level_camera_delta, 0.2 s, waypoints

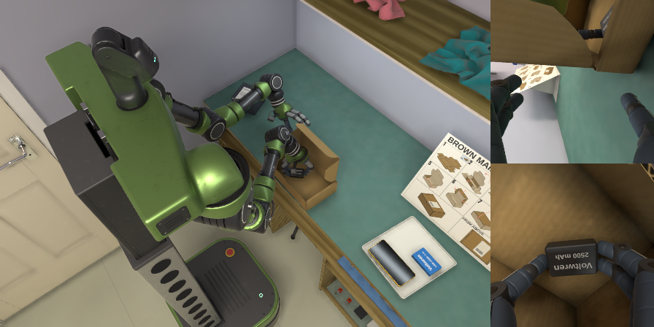R 72 1340 873, 0 100 0, -98 0 18, 54, tips 0 -35 145, 12 35 147, -12 35 147. L 96 1253 1012, 57 33 -75, -27 94 21, 116, tips 0 67 146, 12 -66 146, -12 -66 146. Base. Camera 2121, -9 82 57, 99 11 0

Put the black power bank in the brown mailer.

R500500500500500500506t500497500i500503500m500503500 L500500500500500500499i500500500m500500500 B500500500
